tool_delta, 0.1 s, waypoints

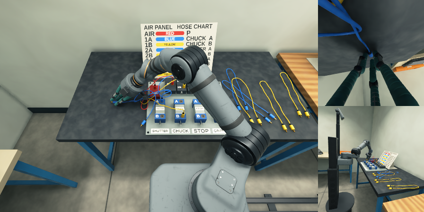R -236 668 504, -66 75 2, 35 33 -88, 22. Base. Head 0 55. Camera 689, 0 82 57, 100 0 0

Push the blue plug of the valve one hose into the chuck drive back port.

R502500501500500500478 B500500500 E498500
